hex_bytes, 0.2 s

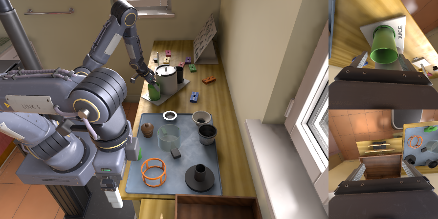R -111 431 283, 0 100 0, 7 0 100, 110. L -101 804 1178, 36 90 24, -51 -2 86, 92. Base. Camera 909, -3 65 76, 100 5 0

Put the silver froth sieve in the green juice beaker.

80080080080080080000079477C6EB80C8517FE297800800800
